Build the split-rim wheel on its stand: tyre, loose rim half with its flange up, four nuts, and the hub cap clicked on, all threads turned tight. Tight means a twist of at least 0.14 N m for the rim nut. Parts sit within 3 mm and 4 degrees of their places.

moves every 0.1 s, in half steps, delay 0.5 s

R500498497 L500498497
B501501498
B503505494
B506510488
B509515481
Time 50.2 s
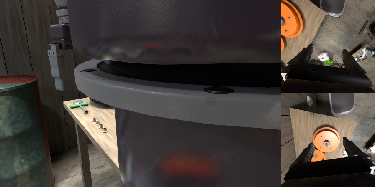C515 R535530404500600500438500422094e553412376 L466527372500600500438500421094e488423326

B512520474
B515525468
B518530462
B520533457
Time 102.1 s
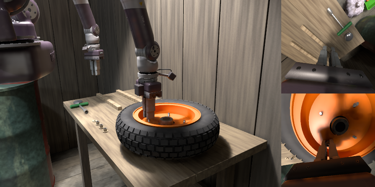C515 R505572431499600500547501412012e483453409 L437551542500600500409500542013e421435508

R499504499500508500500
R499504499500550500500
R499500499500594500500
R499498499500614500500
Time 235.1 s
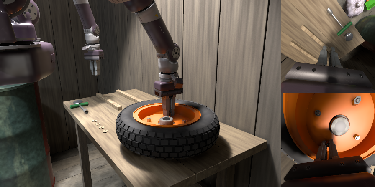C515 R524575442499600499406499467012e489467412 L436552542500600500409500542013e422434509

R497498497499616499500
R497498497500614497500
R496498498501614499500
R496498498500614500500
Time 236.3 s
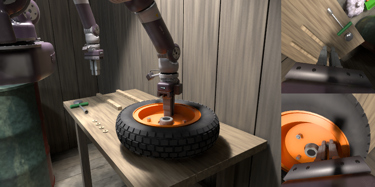C515 R524575442500600499569501572012e489466412 L437551542500600500409500542013e422434509

R499498501500556500500
R497498500501526499500
hold
hold
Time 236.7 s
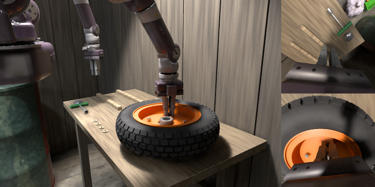C515 R524575442499600499600501505012e489467412 L437551542500600500409500542013e422434509

R499498499501502501510 L483500502500490500526
L463504507500478500540
R499496499500500500500 L434510514500462500534
R499494499 L413514520500448500528
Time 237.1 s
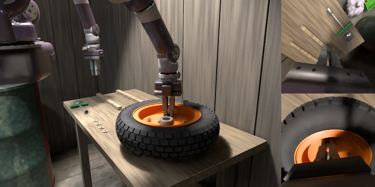C515 R524575442500600499595500469013e489466412 L437551542500600500409500542013e422434509

R499486499 L400516523500440500500
R499474499 L398522522501438501500
R500454497 L414538518501448501500
R502438493500498500500 L437558514501464501500
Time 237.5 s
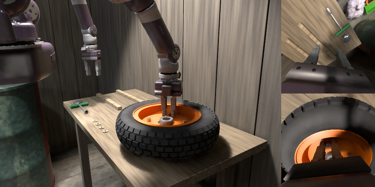C515 R524575442499600499595500468023e489466412 L429553544500600500404500527065e417435511

R508434476500490500500 L466578510501480501500
R515442454500480500500 L487590504
R526456425499466501500 L499586499
R533470400499454501500 L500574497503500500500
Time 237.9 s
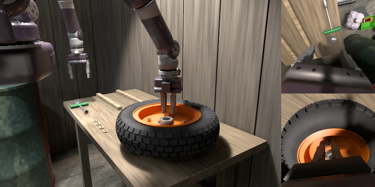C515 R524569442500600499595500469023e488462412 L409559548500600500401500486081e405439517

R535482384500446503500 L500552497
R536486379500444500500 L500530497
R529490377500442500500 L499512499
R519492375499442501500
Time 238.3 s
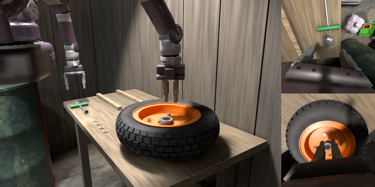C515 R527557433500600500599500483023e488451405 L405577550500600499403499477081e402455524

R512494373499440501500 L499500499500500500500
R506498370499440501500
R498500370500440500500
R489500372499438499500
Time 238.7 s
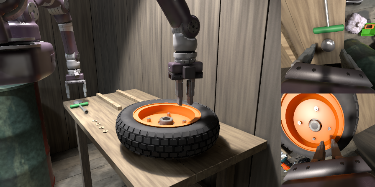C515 R535554409500600500597500523023e493445390 L405585550500600500403500476081e403462525

R481500374499438499500
R472500377499438501500
R468500381499438501500
R468500391499444501500
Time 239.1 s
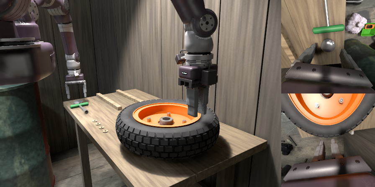C515 R537554386500600500581500558023e495443379 L405585550500600500403500476081e402463525

R476500420497458500500
R484500450499474499500
R491500473500486500500
R496500487499494501500
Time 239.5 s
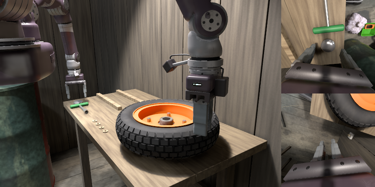C515 R533553360500600501547499588023e494440363 L405585550500600500403500476081e403463525

R497498494
hold
hold
hold
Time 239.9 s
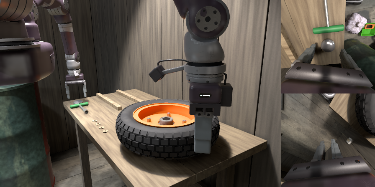C515 R529554344501600501521499598023e491439351 L405585550500600500403500476081e403463525

L499510499
L499522499500500500492
L499532499
L500536500500500500490
L499532499
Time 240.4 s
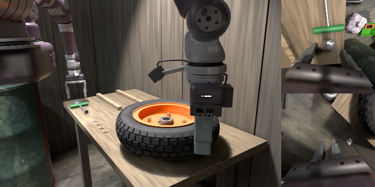C515 R529554344500600500521500598023e491439351 L405585550500600500403500476081e403463525

L499524499
L499512499
hold
hold
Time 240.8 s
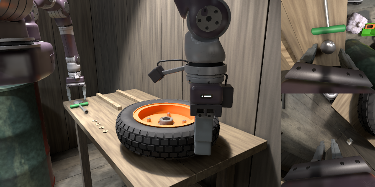C515 R529554344500600500521500598023e491439351 L405589550499600500403499477073e403467526

L499498499501500499474
hold
L499498499500500500500
hold
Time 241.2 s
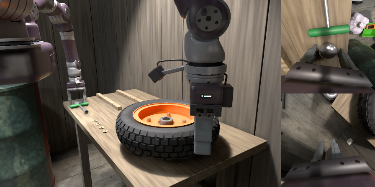C515 R529554344500600500521500598023e491439351 L405595550499600499403499476071e403472527

hold
hold
L499488499
L500476497
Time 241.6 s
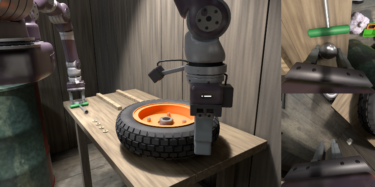C515 R529554344500600500521500598023e491439351 L405595550500600500403500477054e403472527

L511462485500506500500
L527454467500512500500
L551454443500520500500
R500500497 L569458424500526500500
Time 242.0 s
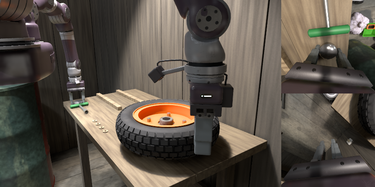C515 R529554344500600500521500598023e491439351 L405595550500600500403500476054e403472527

L578462410499532499500
L583464403497534500500
L586466401497534500500
L587466402500534500500
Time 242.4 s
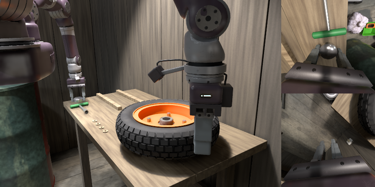C515 R529554344500600500521500598023e491439351 L409587545500600501402500482054e408462524

L585466404500534500500
L584466402500536500500
L585468404499536501500
L587466405499534501500
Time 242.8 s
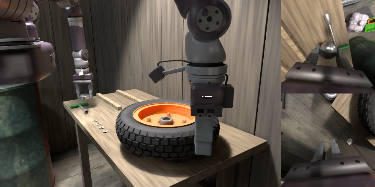C515 R529554344500600500521500598023e491439351 L426579527500600500400500506054e424452514

L587466405500534500500
L587466405500534500500
L587466405500534500500
L585466404500534500500
